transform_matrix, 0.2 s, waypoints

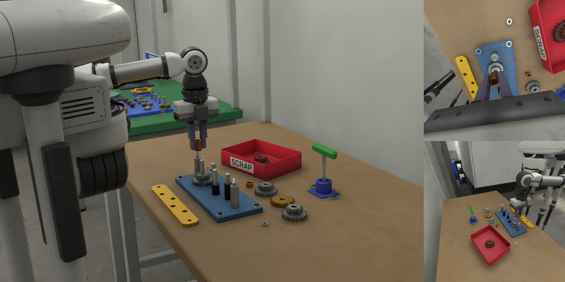R 625 207 941, 0 1 -100, 97 -24 0, 18. Base. Camera -105 -815 1340, 58 76 -30, 79 -62 -5
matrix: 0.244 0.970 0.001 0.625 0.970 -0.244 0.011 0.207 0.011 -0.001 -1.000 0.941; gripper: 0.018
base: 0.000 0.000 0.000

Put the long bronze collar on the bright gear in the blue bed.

matrix: 0.244 0.970 0.000 0.620 0.970 -0.244 0.006 0.189 0.006 -0.001 -1.000 0.932; gripper: 0.009
